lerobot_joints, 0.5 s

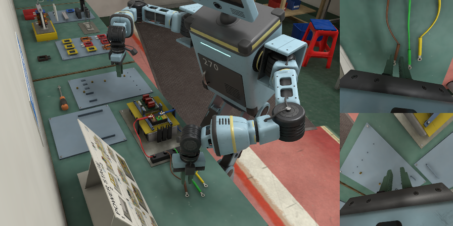R joints 118 79 -94 121 90 -89 -90, 397 -388 145, -1 -1 -100, 74 67 -1, 22. L joints 110 43 -103 90 -94 74 104, 541 260 38, 1 1 -100, -83 56 -1, 15. Torso joints 430. Base. Camera 1088 751 911, -54 -59 -61, -76 65 3
{"right_j1.pos": 117.5, "right_j2.pos": 78.6, "right_j3.pos": -94.2, "right_j4.pos": 121.3, "right_j5.pos": 90.0, "right_j6.pos": -89.4, "right_j7.pos": -89.7, "right_grip.pos": 20, "left_j1.pos": 110.3, "left_j2.pos": 43.0, "left_j3.pos": -103.2, "left_j4.pos": 90.3, "left_j5.pos": -93.7, "left_j6.pos": 74.0, "left_j7.pos": 104.2, "left_grip.pos": 14, "t1.pos": 429.7, "forward.pos": 0.0, "left.pos": 0.0, "turn_left.pos": 0.0}

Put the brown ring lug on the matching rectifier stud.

{"right_j1.pos": 117.4, "right_j2.pos": 78.6, "right_j3.pos": -94.3, "right_j4.pos": 121.3, "right_j5.pos": 90.0, "right_j6.pos": -89.4, "right_j7.pos": -89.7, "right_grip.pos": 20, "left_j1.pos": 107.6, "left_j2.pos": 41.8, "left_j3.pos": -105.1, "left_j4.pos": 86.7, "left_j5.pos": -94.7, "left_j6.pos": 70.2, "left_j7.pos": 102.3, "left_grip.pos": 14, "t1.pos": 430.2, "forward.pos": 0.0, "left.pos": 0.0, "turn_left.pos": 0.0}
